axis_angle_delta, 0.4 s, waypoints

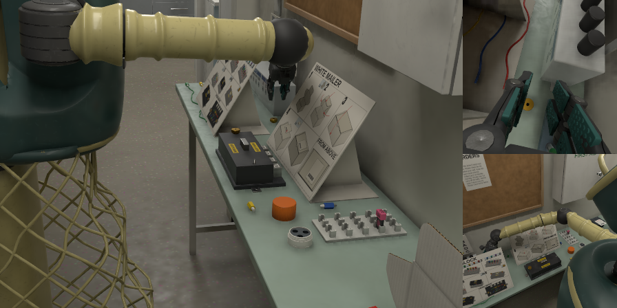R 686 444 961, -2 55 -83, 100 5 1, 33. Camera 316 -1484 1532, 10 92 -38, 99 -10 2

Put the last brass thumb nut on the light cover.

position: -0.7 -0.1 -8.1; rotation: 0.66 0.74 0.08 1.2
